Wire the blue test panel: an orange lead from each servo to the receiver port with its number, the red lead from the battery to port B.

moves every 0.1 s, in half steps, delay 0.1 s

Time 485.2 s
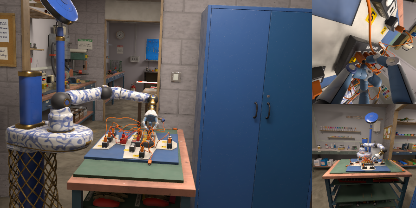C508 R496612711497569428496428431023t500527600i514507639m487507639e417561752

R500500500i501501503m498502503
Rt500500499i499500503m501500503
Rt500499498m501500503
Rt500499498i501501503m499500503
Ri501501502m499501502
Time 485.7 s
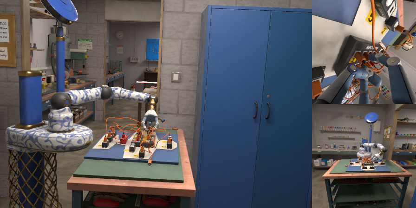C508 R496612711497569428496428431032t500528600i519510645m481511645e417561752

hold
Rt500500501
R500496503
R499490506t500501501
R500480510t500501502
R501470514
R501454517500498503500
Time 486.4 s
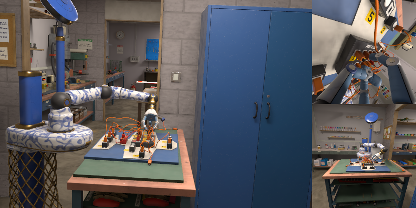C508 R496609712497569428496428431034t500528602i520511646m480512647e417559751

R501440517501494504500
R500434510503490510500e499466493
R502432499504482517500e501464492
R502442480507474525500e500458490
R501452463510466531500
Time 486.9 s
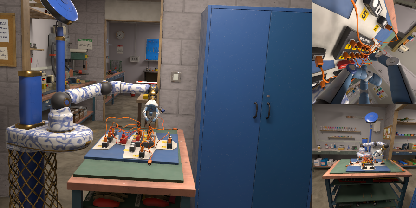C508 R497595715498570429507429430034t500528602i520511646m480512647e417552750

R500468446510458538500
R500480433510454541500
R499490426510450541500
R500494423510448541500
R501496422510446541500
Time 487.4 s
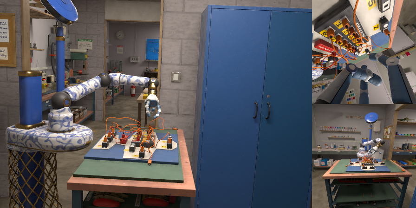C508 R497587700499576435555446436034t500529602i520511646m480512647e416538746

R503496421511446540500
R500496420511446540500e509454457
R500494420510444538500
R501496422509444536500
R501496422510444535500
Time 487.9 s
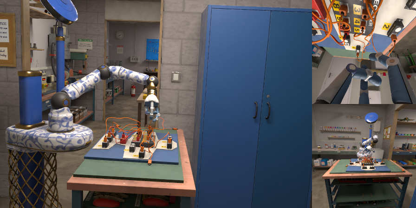C508 R497586677501582443595482475034t500529602i520511646m480512647e419523732

R500496420510442535500
R500496420509440534500
R501498422510440531500
R501498422510440531500
R501498419508440529500e511478434
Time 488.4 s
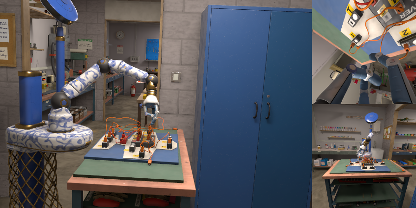C508 R497586657502587451595513528034t500529602i520511646m480512647e422513714

R501500419510438528500e511484434
R501502422509438527500e510486430
R501504422507438525500
R500508423507438525500
R501514428509438524500
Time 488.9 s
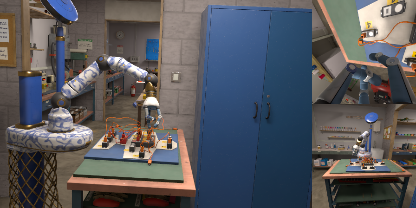C508 R497587638504591459565529570034t500529602i520511646m480512647e424510699

R501524435508438522500
R500534443505438519500
R500550456505446516500
R500562469504454512500
R501568479505466509500
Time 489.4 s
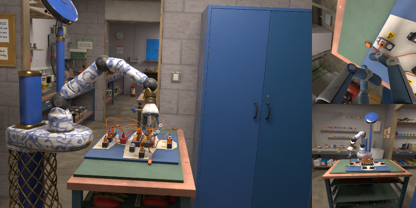C508 R497597621505595468508532594034t500529602i520511646m480512647e428513680

R500568487502476506500e519524485
R499560493500488503500
R500548497500494500500
R499532498
R499520498500500500500
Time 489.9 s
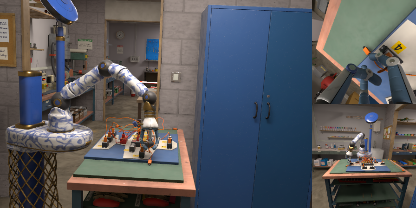C508 R498611618506595470492531595034t500529602i520511646m480512647e432518677

hold
R500502500
hold
hold
hold
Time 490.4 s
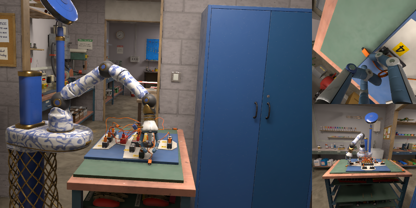C508 R498614618506595470492530595034t500529602i520511646m480512647e432519677

hold
R501512494
R501528486499498498500
R503540482499496498500
R502542483
R500534487499498498500
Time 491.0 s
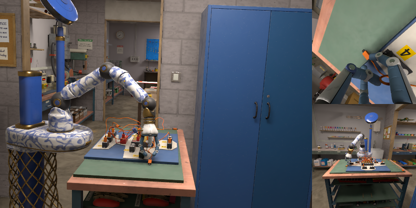C508 R498620615507595470490531595034t500529602i520511646m480512647e435523674

R499524493
R500516497
R502512499
hold
hold
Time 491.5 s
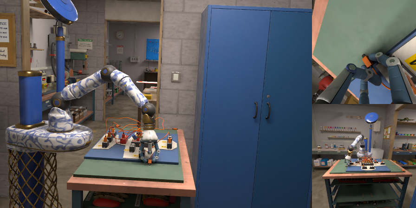C508 R498626614508595469490531594034t500529602i520511646m480512647e436525673

hold
hold
Ri494496501m507496500
Rm507496501
Ri493496500m507496500
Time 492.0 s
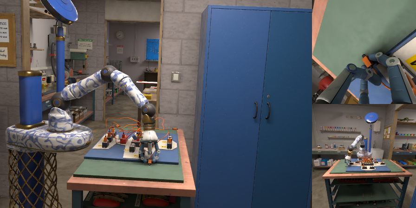C508 R498626614508595469490532594033t500529602i519511647m481511647e436525673

Ri491495498m509495498
Ri490496497m510494497
Ri489497497m510495497
Ri487499496m511496496
Rm511497496
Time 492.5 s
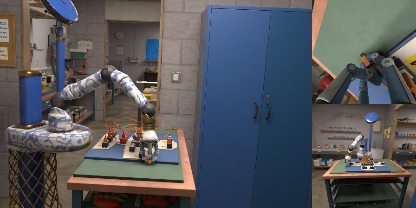C508 R498626614508595469490532594024t500528602i514505648m486506648e436525673

Ri488499496m511498496
hold
hold
Ri486494492m515494492
Ri485494492
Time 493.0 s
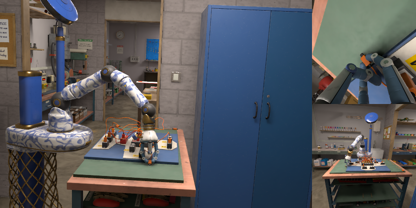C508 R498626614508595469490532594023t500529602i514505648m485506649e436525673

hold
Ri485499494m514497494
hold
hold
hold
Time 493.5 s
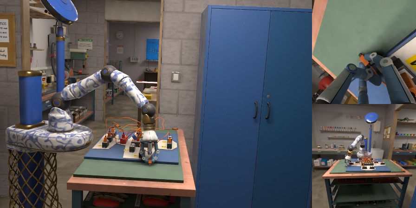C508 R498626614508595469490532594022t500529602i513501647m486503647e436525673

hold
hold
Rt500499497i484497492m516496492
Rt500499498
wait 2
Rt500500501i484499493
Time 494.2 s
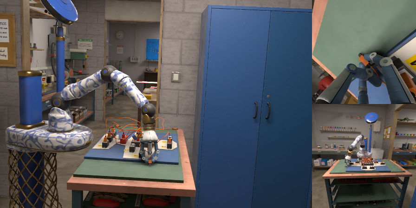C508 R498626614508595469490532594021t500528600i513500647m486503647e436525673

Rt500501502
hold
hold
hold
hold
R500496500
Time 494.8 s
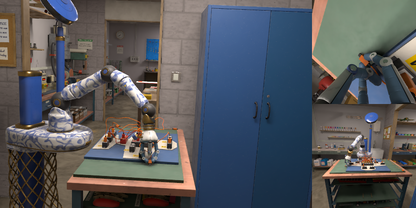C508 R498626614508595469490532594022t500529602i513500647m486503647e436525673

R500490500
R499476498
R499462498503500500500
R498442501508502501500
R497424505516502500500
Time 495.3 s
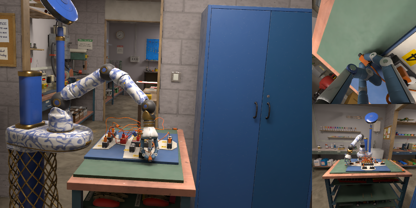C508 R498620614508595471490530595022t500529602i513500647m486503647e434522673

R490406510527502499500e466462474
R485396517537502498500
R477398529550504498500
R467406539560506501500
R459430551567506503500
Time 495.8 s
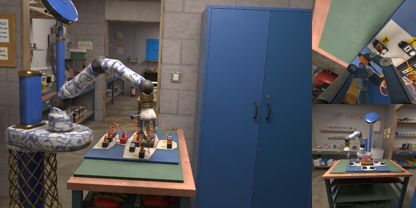C508 R493593621509599507494494600022t500529602i513500647m486503647e423512662

R451458563571504502500
R446492570571504502500
R443522572569506503500
R448552566566504506500
R454568558561504505500e509540451
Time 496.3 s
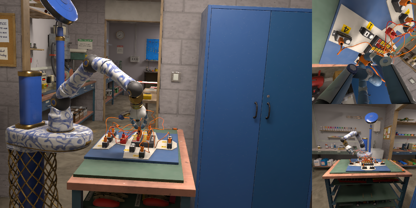C508 R481591638509582557499443582022t500529602i513500647m486503647e417511652

R464574545549504504500
R474574534538502503500
R484562521524500501500
R492546512513500500500
R495530504
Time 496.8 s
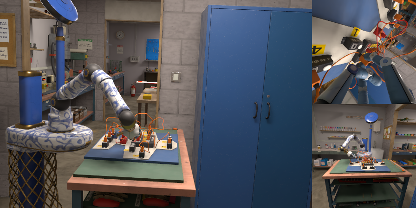C508 R473609649508557582501418557022t500529602i513500647m486503647e420524640

R498520501501500502500
R500510500
hold
hold
hold
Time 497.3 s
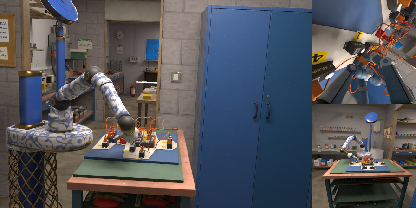C508 R473612649508556582502418557022t500529602i513500647m486503647e421526640

R500500500
hold
hold
R498502501499504498500
R496504501497506497500
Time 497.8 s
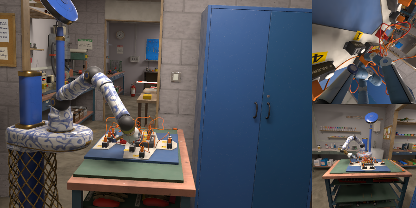C508 R473612649508557582502418557022t500529602i513500647m486503647e421526640

R494506502496506495500
R496506501496506495500
R498506501
R498510501
R500514500
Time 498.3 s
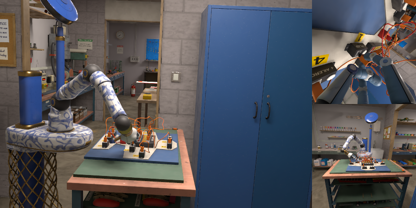C508 R472614649514558580502419559022t500529602i513500647m486503647e419523640

R500514500
R499516498
R499520498
R500524500
R501522502
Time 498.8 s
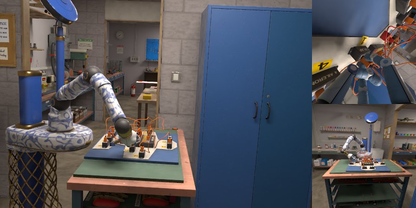C508 R472618649513558580502419558022t500529602i513503647m486504647e420526638

R500514500
hold
R501502502t500499499
R503496503
R501496502t500500501
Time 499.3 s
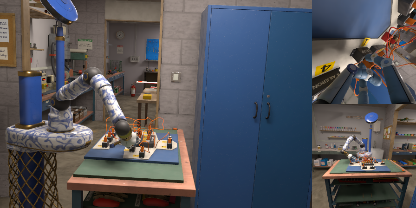C508 R472618649513558580502419558022t500528601i513504647m485504647e420526638

R501498502
Ri484497493
hold
R500500500t500499498i503503499m497503499
Rt500499497i506504499m494504499
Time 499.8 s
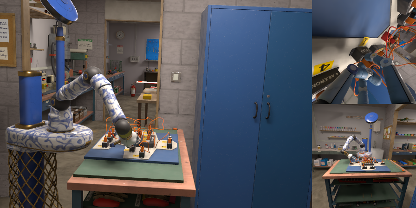C508 R472618649513558580502419558022t500529603i513503647m486503647e420526638

Ri506504499m494504499
Ri507503499m493504499
Ri505504501m496504501
Rt500500501i502504501m499503501
Rt500501502i500504501m502503501
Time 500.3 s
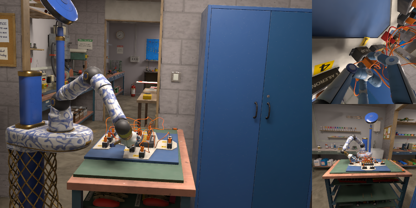C508 R472618649513558580502419559033t500528600i521508646m478509646e420526638

Rt500501502i499502500
Ri499501500
Rt500500501i499501500
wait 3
R500490500
R500480500e499488511
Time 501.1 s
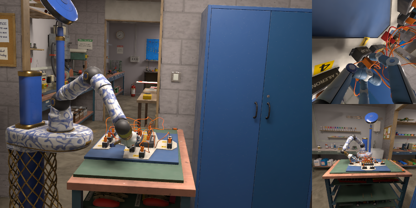C508 R472618649513558580502419559033t500528603i520511646m480511647e420525639

R500476503
R499476508
R500478510
R500482510
hold
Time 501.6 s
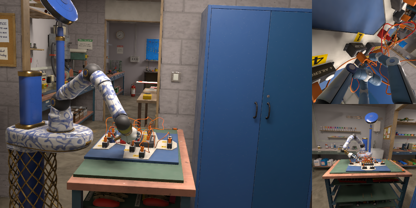C508 R472612650514558580502419559034t500528603i520511646m480511647e419521641

hold
hold
Ri494496501m508496500
Ri486492493m514492493
Ri486492493m514492493
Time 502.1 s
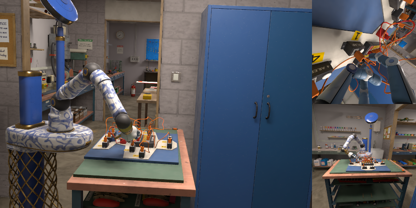C508 R472611651513558580502419559030t500528603i518510647m483510647e419521641

Ri486492492m514492492
Ri487493491m513493491
Ri487494491m513494491
Rm513495491
hold
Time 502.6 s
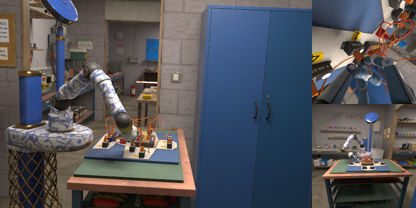C508 R472611651513558580502419558014t500528603i508502640m492502641e419521642

hold
Rt500500498
Rt500499497i488497493
hold
Ri505503501m494504502
Ri506504499m494504499
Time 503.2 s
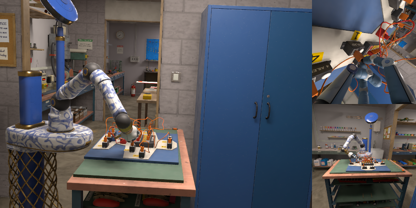C508 R472611651513558580502419558013t500527600i508502640m492502641e419521642

Ri506504499m494504499
Rt500501501i507503499m493503499
R500498500t500501502i510506504m489507504
Rt500501502i506505504m494505504
Ri501503503m498503503
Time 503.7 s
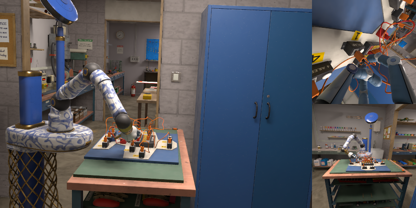C508 R472611651513558580502419559030t500528601i519508641m481509642e419521641

Rt500499498i499501503m501501503
Rm500501503
Ri501501503
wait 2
R499500498
R498500494t500501501
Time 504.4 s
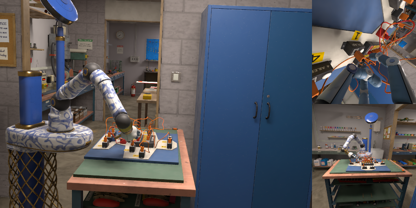C508 R472611651513558580502419559033t500527599i520511647m480512647e419521641

Rt500501502
Rt500501502
Rt500500502
Rt500500501
Ri493496500m507496500
Ri486492493m514492493
Ri486492493m514492493
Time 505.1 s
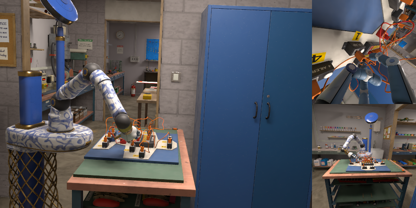C508 R472611650513558580502419559030t500528602i518510647m482510647e419521641

Ri486492492m514492492
Ri487493491m513493491
Ri487494491m513494491
hold
Rt500500498
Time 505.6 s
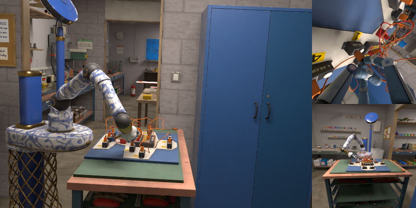C508 R472611650513558580502419558014t500528602i508502641m492502640e419521641

Rt500499497i488497493m511497493
hold
hold
hold
R503504503
R502506506
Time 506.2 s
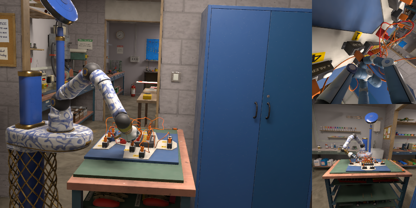C508 R472611650513558580502419558013t500527599i508502640m492502640e419521641

R501510504
R500514500
R502514499t500501502
Rt500500499
hold
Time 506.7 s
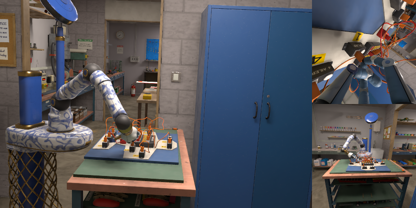C508 R472612650513558580502419558014t500528600i507504641m492504640e419522641

R500506500i489494493
hold
Rt500500501i505503500m495503500
Ri506504499m494504499
Rt500501502i506504499m494504499
Rt500501502i507503499m493503499
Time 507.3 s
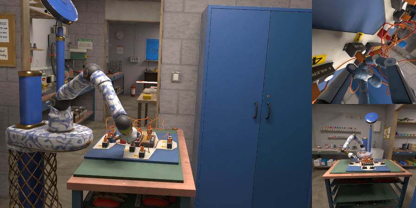C508 R473613650513558580502419558021t500527600i512507640m487507639e419523641

Rt500501503i510505504m490506504
Rt500500501i506503504m495503504
Rt500499498i502501503m500501503
Ri500500503m502500503
Ri500500503m501500503
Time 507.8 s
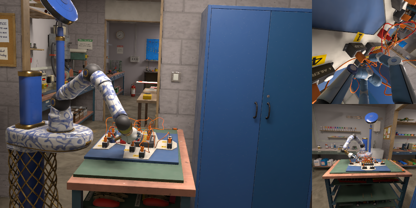C508 R472613650513558580502419559032t500528601i519511643m481511643e419522641

Rm499501503
hold
Rt500500501i500500501
Rt500501501
Rt500501502
R499494496t500501502
R498488491
R496476483496500501500t500500501
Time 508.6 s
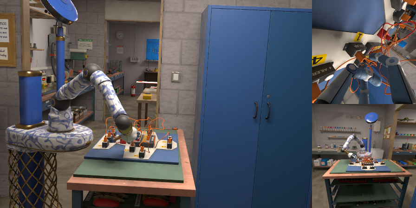C508 R472612650513558580502419559033t500528602i520511647m480512646e419522641

R496462473491500502500
R494442461480500504500
R492428452470500504500
R491418451457500507500
R492416452448500509500
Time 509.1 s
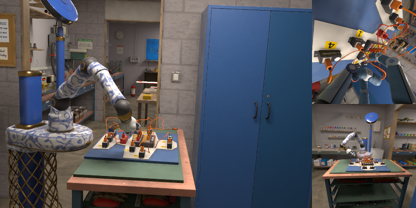C508 R470597639512575565505434575033t500528602i520511647m480512646e413510648

R494428461451498509500
R496446473462498507500
R497468484475500504500
R499482493487500503500
hold
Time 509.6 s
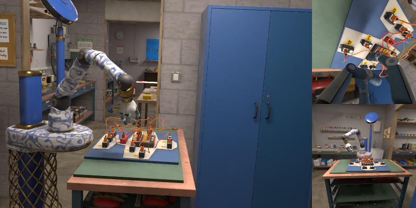C508 R469585631507591540507459591033t500528602i520511647m480512646e408502657

R502498499498500501500
R500500500
hold
hold
B498505500
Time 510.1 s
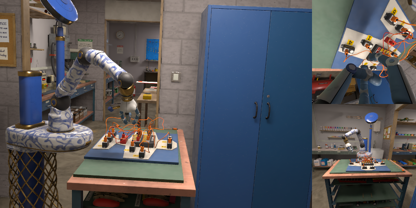C508 R469584631507592539508460591033t500528602i520511647m480512646e408501658

B495514500
B492524500
B490531500
B488536500
B487539500
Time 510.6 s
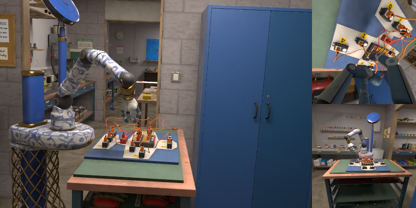C508 R470584645507592539508460591033t500528602i520511647m480512646e409501672

B487540500
B487538499
B489532499
B492525500
B495516501
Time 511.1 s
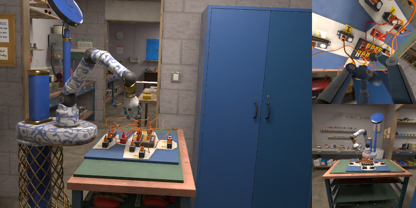C508 R470584663507592539508460592033t500528602i520511647m480512646e409501688

hold
hold
hold
hold
hold
